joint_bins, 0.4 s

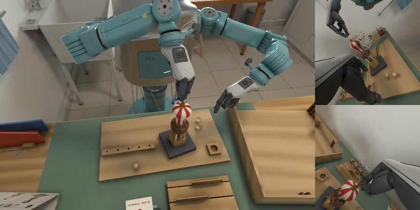R joints 124 11 -73 86 65 -97 64, 591 -3 283, 11 -3 -99, 99 10 11, 0, tips 15 41 125, 16 55 126, 7 44 65. L joints 87 60 -58 104 110 -62 -32, 543 189 133, 9 -24 -97, -33 91 -26, 50, tips 15 -2 125, 15 -91 126, 6 -44 74. Torso joints 160. Base. Camera 942 -124 668, -64 10 -76, 16 99 -1

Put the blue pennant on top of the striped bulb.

129 127 129 126 129 127 127 0 128 123 128 127 133 128 128 128 129 128 128 128 128 128 128 128 132 128 128 128 128 128 128 128 128 128 128 128 128 128
